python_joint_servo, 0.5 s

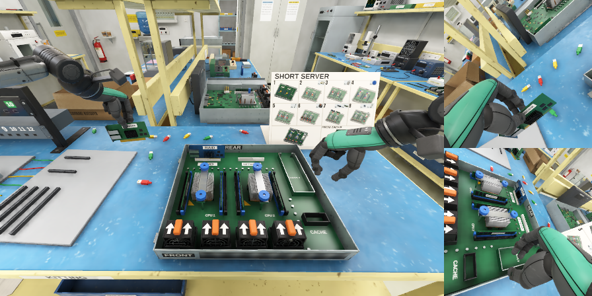R joints 117 85 -102 119 106 -60 -19, 448 -261 128, -1 0 -100, 64 77 -1, 22, tips 15 28 125, 24 66 125, 6 66 126, -10 40 66, -21 39 59. L joints 122 58 -109 88 83 -59 31, 628 311 162, 0 1 -100, -100 4 0, 0, tips 15 -41 123, 24 -52 125, 6 -51 125, -10 -41 58, -21 -41 52. Torso joints 218. Base. Camera 160 0 430, 79 0 -62, 0 -100 0
right.servo_j([2.045, 1.483, -1.782, 2.076, 1.855, -1.043, -0.335])
right.gripper.move(0.022)
right.move_thumb(0.015, 0.028, 0.125)
right.move_index(0.024, 0.066, 0.125)
right.move_middle(0.006, 0.066, 0.126)
right.move_ring(-0.010, 0.040, 0.066)
right.move_little(-0.021, 0.039, 0.059)
left.servo_j([2.131, 1.019, -1.907, 1.540, 1.454, -1.022, 0.536])
left.gripper.move(0.000)
left.move_thumb(0.015, -0.041, 0.123)
left.move_index(0.024, -0.052, 0.125)
left.move_middle(0.006, -0.051, 0.125)
left.move_ring(-0.010, -0.041, 0.058)
left.move_little(-0.021, -0.041, 0.052)
torso.move(0.218)
base.move(0.000, 0.000, 0.000)

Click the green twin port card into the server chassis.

right.servo_j([2.044, 1.483, -1.783, 2.076, 1.855, -1.041, -0.336])
right.gripper.move(0.023)
right.move_thumb(0.015, 0.029, 0.125)
right.move_middle(0.007, 0.066, 0.126)
right.move_ring(-0.010, 0.041, 0.065)
right.move_little(-0.022, 0.039, 0.059)
left.servo_j([2.129, 0.741, -1.901, 1.594, 1.373, -1.083, 0.905])
left.move_thumb(0.018, -0.067, 0.110)
left.move_index(0.020, -0.039, 0.119)
left.move_middle(0.005, -0.038, 0.117)
left.move_ring(-0.010, -0.042, 0.056)
left.move_little(-0.021, -0.041, 0.051)
